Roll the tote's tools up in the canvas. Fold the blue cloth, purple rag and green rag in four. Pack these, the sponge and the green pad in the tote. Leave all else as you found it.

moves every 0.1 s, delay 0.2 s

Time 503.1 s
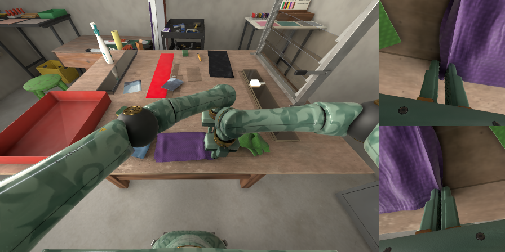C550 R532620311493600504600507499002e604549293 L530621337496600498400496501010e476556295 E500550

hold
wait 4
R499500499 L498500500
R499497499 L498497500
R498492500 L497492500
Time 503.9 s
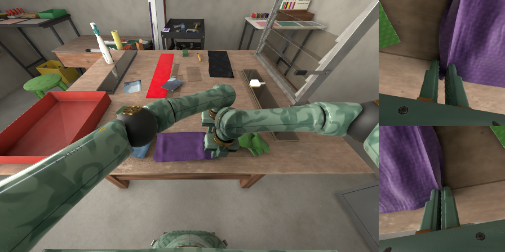C550 R532620311493600504600507499002e604549293 L530621337496600498400496501010e475556295 E500550

R497487500 L497486500
R497485499 L497485499
R498486499 L497486499
R498488500 L498489500
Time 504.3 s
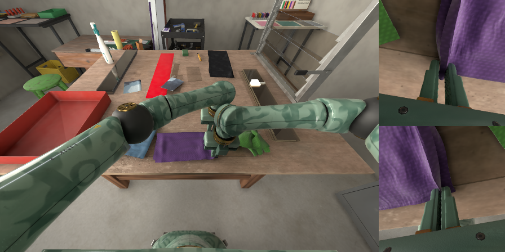C550 R531617311493600504600507500002e604547293 L529618337496600498400496501010e473555296 E500550

R499492500 L498491500
R499496499
hold
hold
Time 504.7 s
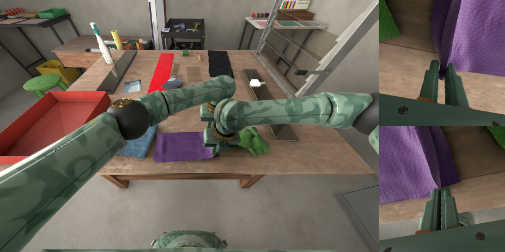C550 R530612311493600504600507499002e603544294 L528613337496600498400496501010e471552298 E500550

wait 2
R500502500500500498500
R500504500499500497500
R500507500499500495500
R500510500499500494500
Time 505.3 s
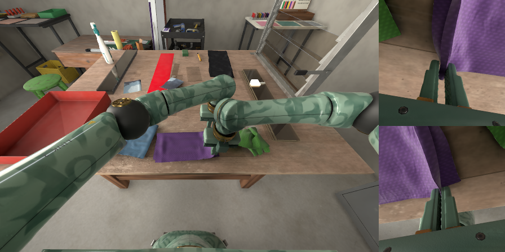C550 R530613311494600503600506500002e603544294 L528614337496600498400496501010e471552298 E500550

R500511500499500493500
R500511500498500493500
R500508500499500494500
R500506499499500495500 L500499500
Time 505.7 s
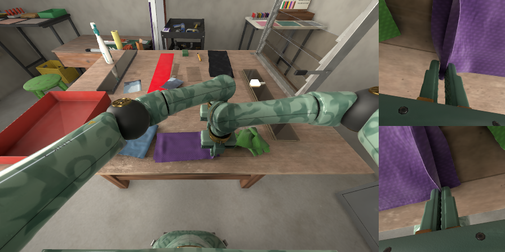C550 R530617311503600501600497499002e596544297 L528614337496600498400496501010e471552298 E500550

R500503499
hold
hold
hold
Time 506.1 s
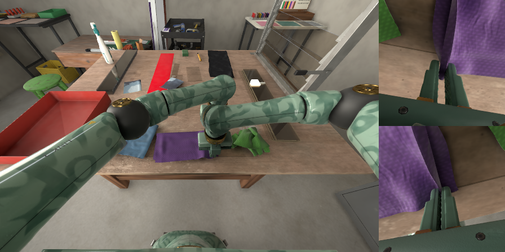C550 R530619311509600501600491499002e593544298 L528614337496600498400496501010e471552298 E500550

R500501497
R500502497499500500500
R500501497
hold
hold
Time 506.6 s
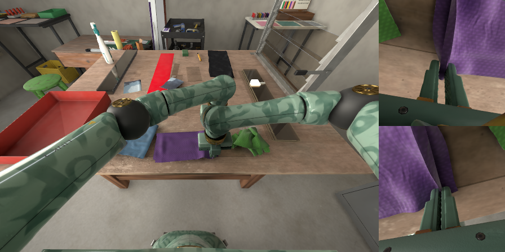C550 R530620311509600500600491499002e593544298 L528614337496600498400496501010e472552298 E500550

R500500498499500500511
R502500498
R505500498499500500518
R506500497
R505500497500500500526
R504499499
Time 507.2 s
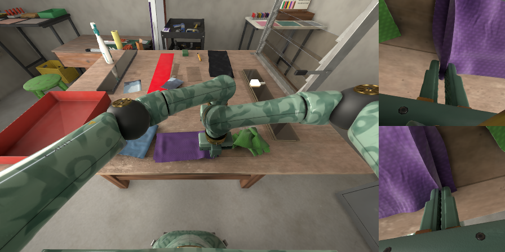C550 R531619311509600500600491500002e594544298 L529614337496600498400496501010e472552298 E500550

R504500500
R503500500
hold
hold
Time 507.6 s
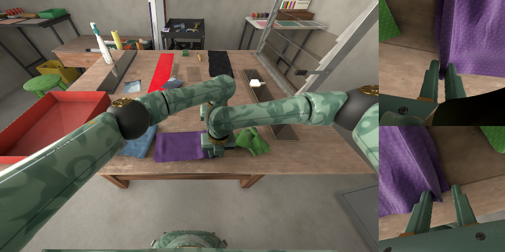C550 R533619311509600500600491500028e596544297 L528613337496600498400496501010e472552298 E500550

hold
R500499501500500503503
R500498502501500505505 L500499501
R500498503502500506500
R499498504503500506500 L500499501
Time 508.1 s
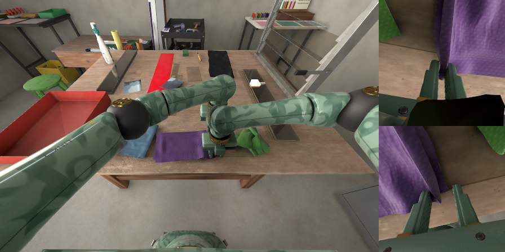C550 R533619311506600500600494499033e598545296 L528613338496600498400496501010e472552298 E500550

R500500503503500506500 L499499501
R500501503503500506500 L499498502
R500502503503500506500 L498498502
R500502503502500505503 L498498501
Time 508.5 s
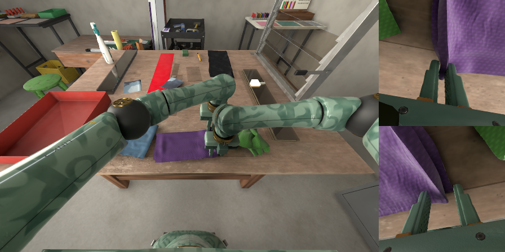C550 R533619313498600504600502499033e602546294 L528613338496600498400496501010e472552298 E500550

R500501501501500503500
hold
L500499500
hold
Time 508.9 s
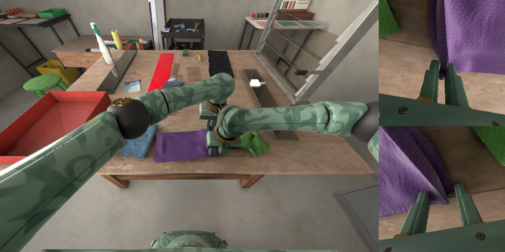C550 R533620314492600506600508500036e605548292 L528613339496600498400496501010e472552298 E500550

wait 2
R500500500
R500501500
R500502499
R499503499
hold
R500502500500500501497
R500502499500500501496
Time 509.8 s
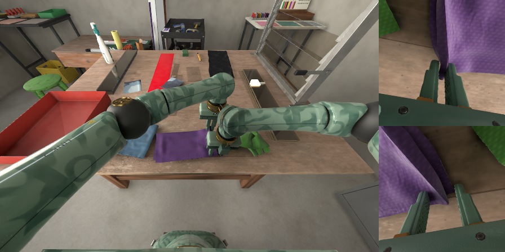C550 R533620314493600507600507500036e605549292 L528613339496600498400496501010e472552298 E500550

hold
R499502499500500500503
hold
hold
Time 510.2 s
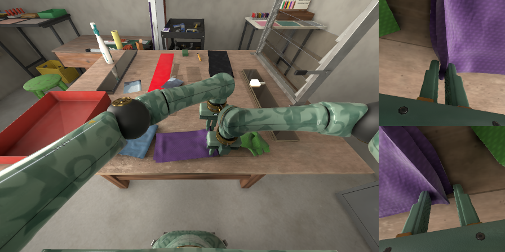C550 R534620314492599507600508500033e606549292 L528613339496600498400496501010e472552298 E500550

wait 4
R500502499500500500500
R499503499500500500495
hold
R497502499500500500490
R497502500500500500496
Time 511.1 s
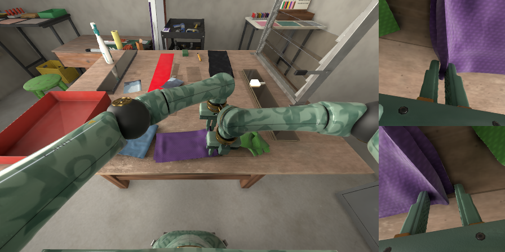C550 R533620314493600507600507500034e605549292 L528613339496600498400496501010e472552298 E500550

R496502500500500500497
R497502499
R497502499500500501494
R497502499
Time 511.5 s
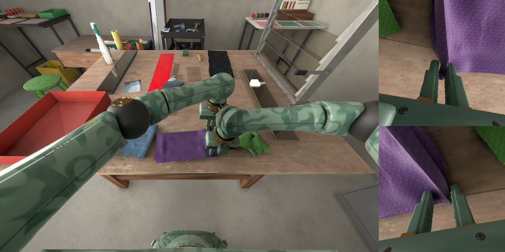C550 R532620314493600507600507500022e604549293 L528613339496600498400496501010e472552298 E500550

R497502500500500500494
R496502500
R496502499500500500497
R496503499
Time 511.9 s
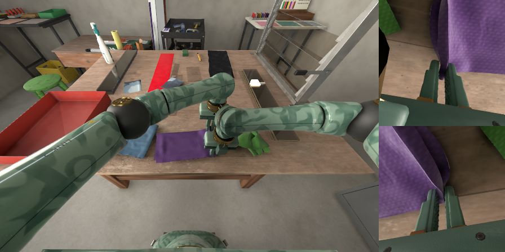C550 R531620314493599507600508500010e603549293 L528613339496600498400496501010e472552298 E500550

R497503499500500500495
R498502499
hold
hold
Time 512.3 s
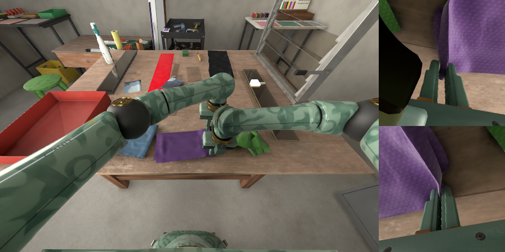C550 R530620314492599507600508499003e602549294 L528613339496600498400496501010e472552298 E500550

R500503499
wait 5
R499500499 L499499500
R498496499 L499498500
R496491499 L498496500
R496487499 L497495499
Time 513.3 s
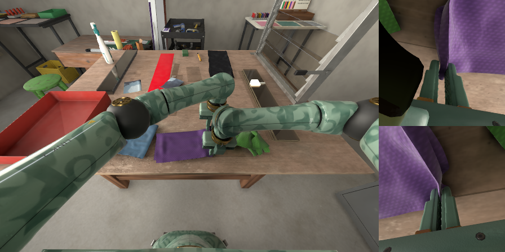C550 R530620314492599507600508499002e602549294 L528613339496600498400496501010e472552298 E500550

R496485498 L497494499
R496485499 L497495500
R496485499 L498495500
R496486499 L498496499
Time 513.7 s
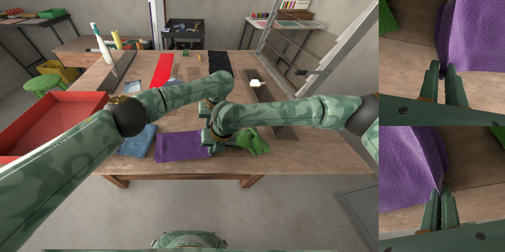C550 R528615313492599507600508500002e601546295 L527611339496600498400496501010e470551298 E500550

R497488499 L498496499
R498492499 L498497499
R498496500
R499498500
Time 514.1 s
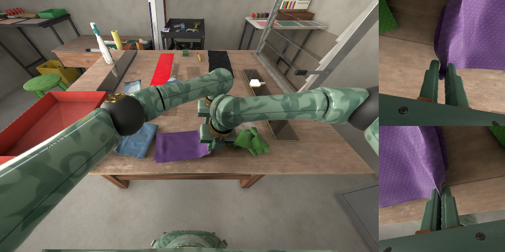C550 R527610313492599507600508499002e600542296 L526609339496600498400496501010e469550299 E500550

hold
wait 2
R496496499500500499500 L496496500
R491491499500500498500 L491492499500500499500
R485486499500500497500 L484487499500500498500
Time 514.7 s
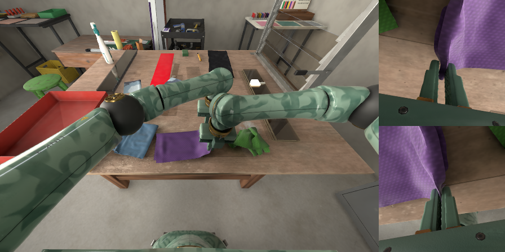C550 R526609313492599507600508500002e600541296 L526609339496600498400496501010e469550299 E500550

R482483499500500496500 L480484498500500497500
R479483499500500495500 L478483499
R477485499500500495500 L476485499500500498500
R475488499500500495500 L475489498499500496500
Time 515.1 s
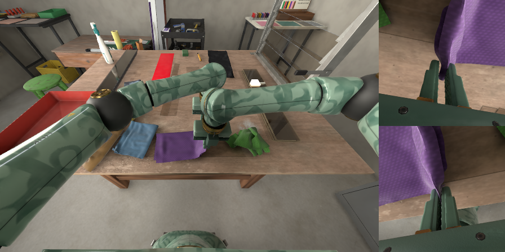C550 R521604313496600507600504499002e593537299 L520604339498600499400498501010e460549302 E500550

R475491499501500495500 L474492499499500495500
R474494499501500495500 L474495499499500495500
R473496499500500495500 L473496499500500495500
R473500498500500495500 L473500499500500495500e466503496
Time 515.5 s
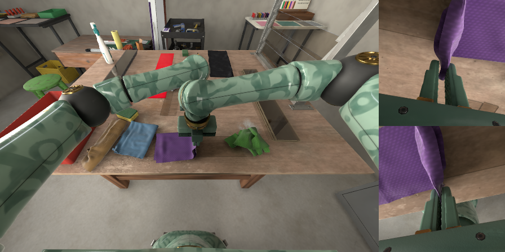C550 R511599313504600507600496499002e580530302 L510600338503600499400503501010e446548303 E500550

R474504498500500495500 L473504499500500495500
R475508499501500496500 L475508499499500495500
R476511499501500496500 L476511499499500496500
R477514499500500496500 L477514499500500496500
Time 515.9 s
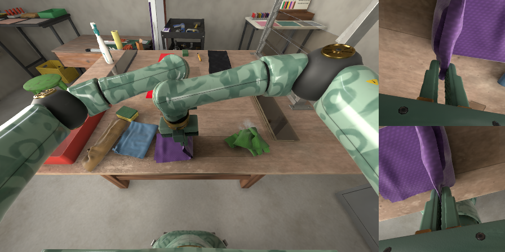C550 R500599312511599507599489499002e564529303 L499600338511599499401511501010e432550302 E500550

R478515499500500496500 L478516499500500496500
R478516499501500496500e469516494 L478516499500500496500
R479515499501499496500 L479515499500500496500
R483512499500499497500 L482513500500500496500
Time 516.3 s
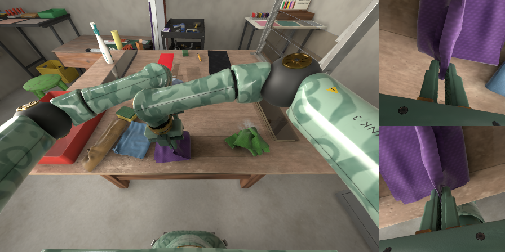C550 R490605312517598506598483499002e550532302 L489605338517599498401517501010e421555298 E500550

R487509499500500498500 L487509499500500497500
R493505499 L493504499
hold
L500500500
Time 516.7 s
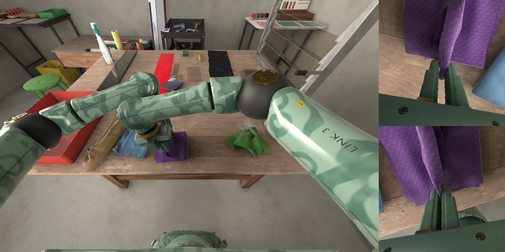C550 R483610312522597506598478500002e540537299 L482611338522597498403522501010e414560293 E500550

hold
hold
hold
R499502499 L499501499
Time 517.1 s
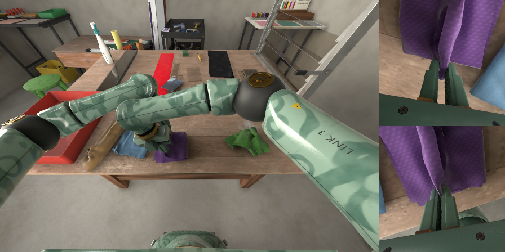C550 R482611312522597507598478499002e539538299 L481612338522597498403522501010e413560293 E500550

R497504499 L497504499500500501500
R495508499500500501500 L494507499500500502500
R493509498501499502500 L492510498500500502500
R493511498501499502500 L492511498500500502500
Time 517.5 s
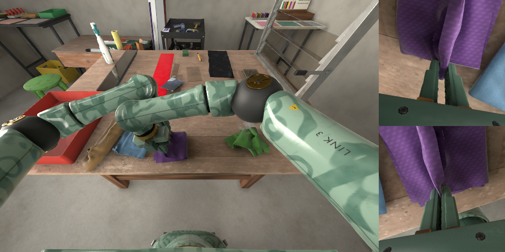C550 R481613312522597506598478499002e538539298 L480613337521598498402521501010e413561292 E500550

R493510497500500502500 L492510498500499502500
R494508498500500502500 L493508498501499502500
R496506499 L495506498
R498503499 L498503499500500501500
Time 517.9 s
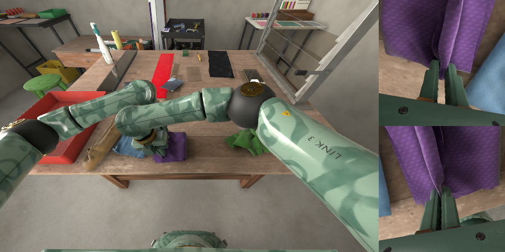C550 R478616311519598507598481500002e537542298 L477617337519598498402519500010e412562291 E500550

hold
hold
hold
R498500500500500504510 L498500499500501504510
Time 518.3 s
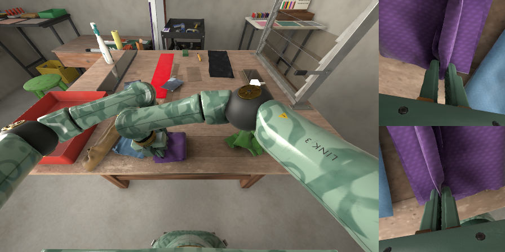C550 R478618311518598507598482500002e536543297 L476618337518598498402518500010e411563291 E500550

R497500500500500508517 L497500500500501507500
R497500500500501510500 L497499500500500508500
R497500499499501509500 L497499500500500508500
L497500499500501506500
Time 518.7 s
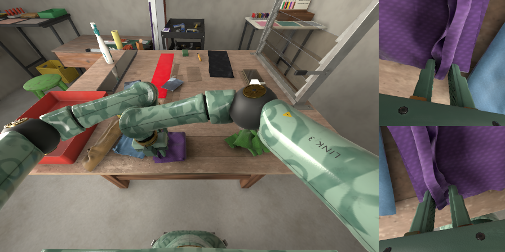C550 R477618311511599507599489500019e539544298 L475619337511599498401511501020e413562292 E500550

R499499499500500502500
hold
hold
R500500500 L500499500
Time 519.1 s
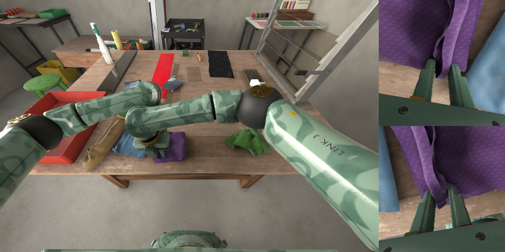C550 R476618311505600507600495499019e543545300 L474619337505600498400505501020e415560294 E500550

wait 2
R498499500 L498500499
R495499500500499501500 L495500499500499501500
R491500499500499502500 L490500499500499502500
R488500499500500503500 L488499500
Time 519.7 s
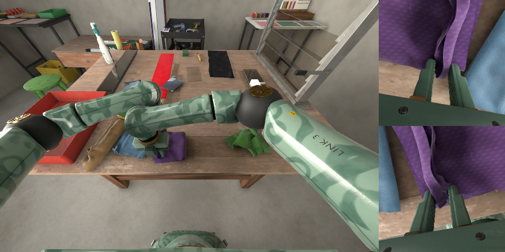C550 R475618311505600507600495499019e542545299 L474619337505600498400505501020e414560293 E500550

R487500499500500503500 L487499500500500502500
R487499500 L488499499500500503500
R490495499500500502500 L490496499500500503500
R493491499501500502500 L493491499
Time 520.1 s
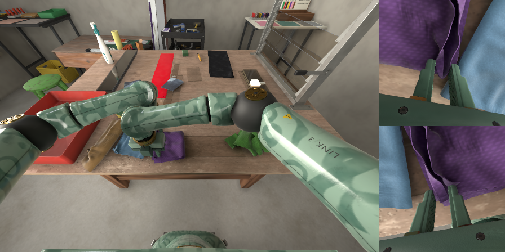C550 R471618311501600507600499500019e540546299 L469619337502600498400502500020e412560293 E500550

R495489500501500502500 L495488500500499502500
R496488500500500502500 L496487500
R497487500500500502500 L497488500500500502500
R498488499 L497488499
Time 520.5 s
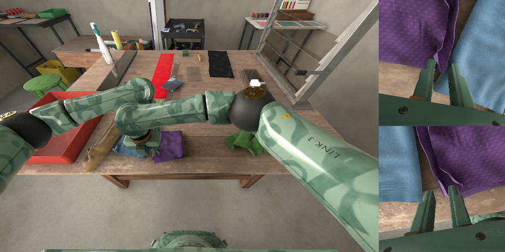C550 R468615311499600507600501500019e538545298 L466615337499600498400499500020e410557292 E500550

R498490500500500501500 L498490499
R499493500 L499493499500500501500
R500496500 L499496500
hold
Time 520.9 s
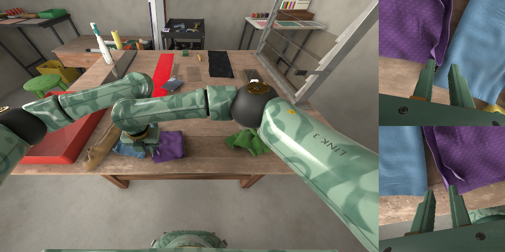C550 R466610311497600507600503500019e539543299 L465611337498600498400498500020e410554293 E500550

R500499499
hold
L500498500
R503499500 L497494500
R507498500500500500495 L493489501
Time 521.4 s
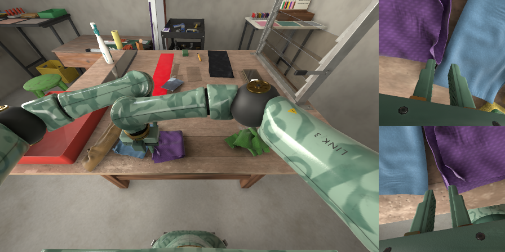C550 R466610311497600507600503500019e539542299 L465610337497600498400497500020e410554293 E500550

R512497501 L487482502
R514497501 L484478502
R514499501500499500500 L483478502501496500500
R513500501499498500500 L486482501501492500503
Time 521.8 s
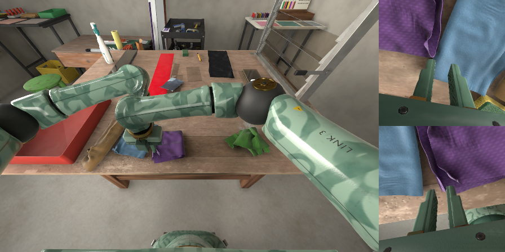C550 R471609312497600507600503500014e543541300 L460604338497600498400497500020e406550292 E500550

R510501501499498500500 L489485501501488499500
R508501501499497499500 L490488501502485499500
R507501500498496499500 L491489501502483499500
R507501500498497499500 L491490500502483499500
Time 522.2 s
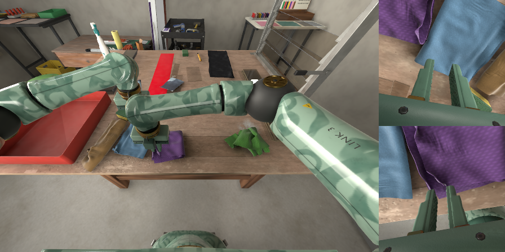C550 R475609312496600506600503502014e547541301 L455598338498600500401498487023e403546291 E500550

R508501501499497499500 L492489501502483499500
R508501502499497499500 L491489501502483499503
R508502501499496499500 L491489501502483498500
R508502501499497499497 L491489500502484498500
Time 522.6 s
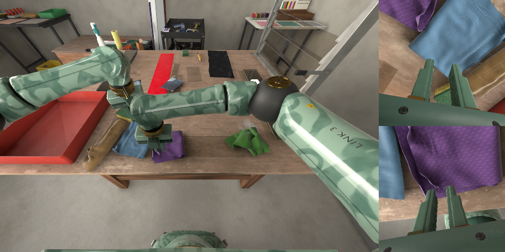C550 R478610313498600504600502507014e549542302 L452594339499600503407500463026e400543289 E500550

R508502501499497499500 L491489500502483499500
R508501502498497500500 L491489501502483499503
R508501501498496500500 L491490501502483499500
R507501501499497499500 L491490501502484499500
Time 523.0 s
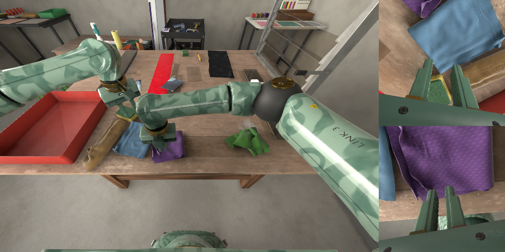C550 R481611313499600502599501512011e552543302 L448589339500600506419503441029e396540286 E500550

R506501501499497499500 L493491500502487499500
R505501500 L495493499501491499500
L498496500501495500500
hold
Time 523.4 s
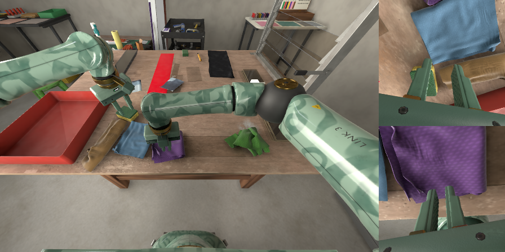C550 R484611314499600500599501517011e554543303 L444586340500600509433507426029e394537284 E500550

hold
hold
R500503500500499501500
R500506501500499502500
R500511500
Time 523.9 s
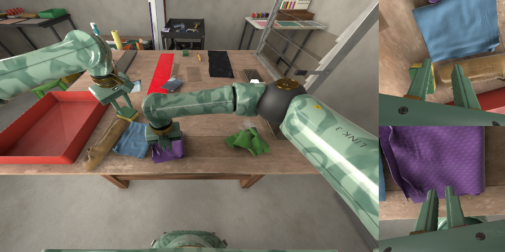C550 R484612314499600500598501517011e555544303 L444585340500600509435507424029e393536284 E500550

R500513500
R500512499
R500509500
hold
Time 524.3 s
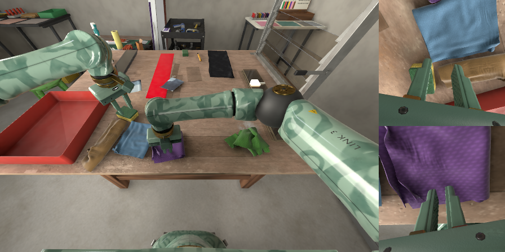C550 R484616314498600500598502518011e555547302 L444585340500600509435507424029e393536284 E500550

hold
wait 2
R500500499
R500501499
R500502499499500501500
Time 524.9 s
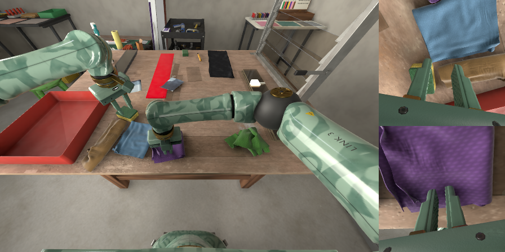C550 R484618314498600500598502518011e555548302 L444585340500600509435507424029e393536284 E500550

hold
R500501500
R500501500
hold
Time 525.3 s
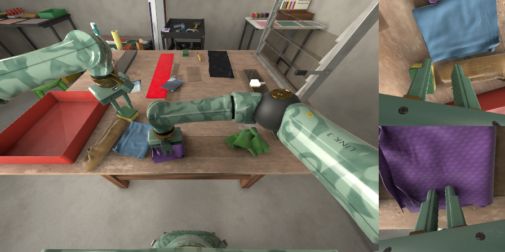C550 R484619314497600499598503518011e555549302 L444585340500600509435507424029e393536284 E500550

R500501499501500500508
R499501499
R497501499500500500508
R495501499
